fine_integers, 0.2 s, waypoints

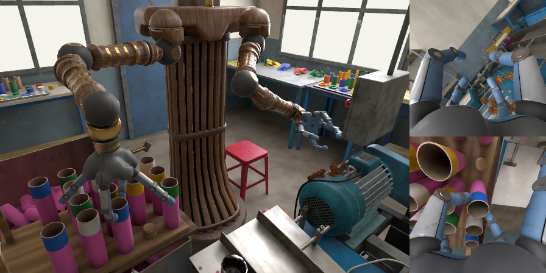R 706 -621 1092, 0 0 -100, 89 -46 0, 49, tips 0 -34 179, 146 0 158, 0 35 180, -146 0 158. L 644 246 1085, 97 -26 0, -26 -97 0, 79, tips 0 50 179, 49 0 179, 0 -49 179, -49 0 179. Base. Camera 1321 -666 1598, -80 40 -45, 44 90 1
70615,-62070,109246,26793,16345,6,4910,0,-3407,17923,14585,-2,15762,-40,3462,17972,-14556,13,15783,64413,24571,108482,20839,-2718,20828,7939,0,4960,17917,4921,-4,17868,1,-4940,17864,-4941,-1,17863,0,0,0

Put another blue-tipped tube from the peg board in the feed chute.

70615,-62070,110746,26816,16513,3,3308,0,-2908,17623,13985,-2,16262,-40,2463,17472,-13956,13,16283,64405,24602,108514,20836,-2726,20835,7913,0,4955,17922,4991,-4,17919,2,-4965,17914,-4961,-1,17913,62,9,-5
